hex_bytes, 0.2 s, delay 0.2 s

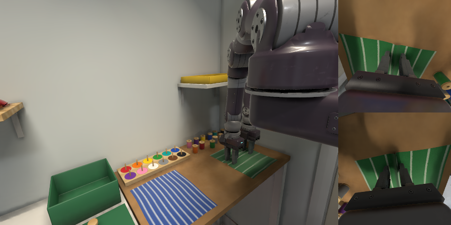R 391 433 758, -1 100 2, 55 2 -83, 29. L 274 433 677, 0 100 1, -54 -1 84, 29. Base. Camera 1246, -2 25 97, 100 7 0

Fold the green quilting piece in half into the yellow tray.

7FC81C7C2800800800B047FE7F07C1800800800B05800800800
